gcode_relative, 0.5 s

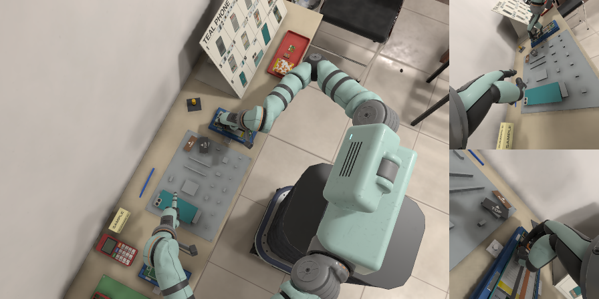R 502 -122 13, 10 1 -99, 99 -1 10, 0, tips 15 31 90, 16 48 92, 5 37 62. L 500 249 116, 0 0 -100, -49 87 0, 0, tips 26 -68 76, 22 -117 86, 5 -34 53. Base. Camera 307 298 1257, 13 -26 -96, -91 -42 0

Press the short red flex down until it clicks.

T1 G91 G1 X-0.1 Y-0.4 Z-3.9
T1 M100 (thumb) 0.6 8.3 -4.9
T1 M100 (index) 1.9 -7.6 -5.0
T1 M100 (middle) 0.0 0.0 -2.1
T2 G91 G1 X-0.3 Y0.0 Z0.2
